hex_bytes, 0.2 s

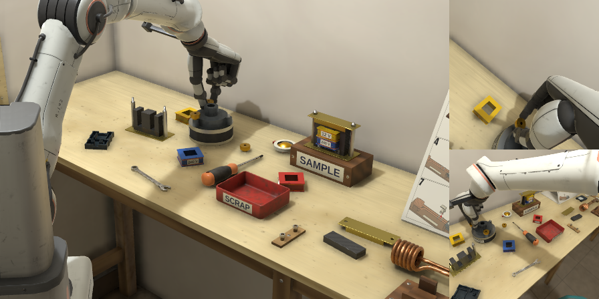R -37 713 1782, 0 100 0, 60 0 80, 7, tips 21 46 176, 22 88 178, 10 62 92, -14 59 81, -31 59 73. Base. Camera 799, 0 43 90, 100 -1 0

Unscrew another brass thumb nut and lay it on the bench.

8018017F27FC7EE72AFFF80080080080080080080180C7F47F3810804800800800800800800
